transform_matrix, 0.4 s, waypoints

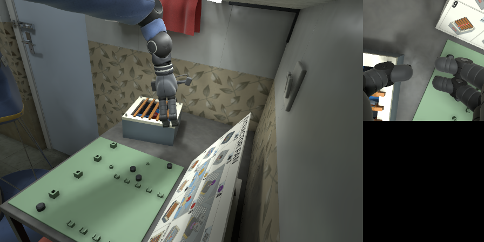R 557 -807 154, 16 -18 -97, -69 -73 2, 28, tips 0 -26 159, 15 24 160, -15 24 160. Base. Camera 142 -1279 521, 60 62 -50, 76 -65 11
matrix: 0.708 -0.688 0.158 0.557 -0.666 -0.725 -0.177 -0.807 0.236 0.020 -0.972 0.154; gripper: 0.028; thumb: 0.000 -0.026 0.159; index: 0.015 0.024 0.160; middle: -0.015 0.024 0.160
base: 0.000 0.000 0.000

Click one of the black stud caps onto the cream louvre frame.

matrix: 0.726 -0.681 0.100 0.539 -0.671 -0.732 -0.116 -0.831 0.152 0.017 -0.988 0.143; index: 0.015 0.025 0.161
